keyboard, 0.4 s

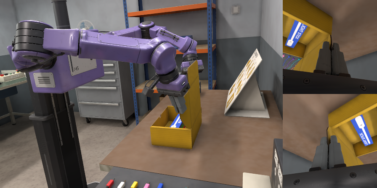R 106 268 736, 28 92 26, -70 2 72, 6. L 225 285 1043, 5 86 -51, 100 -2 7, 6. Base. Camera 443, -3 27 96, 100 9 0

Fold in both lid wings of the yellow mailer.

R> a12 f3 w14 k1 e15 l3 x6 L> a20 f3 s2 k2 q15 l3 x6
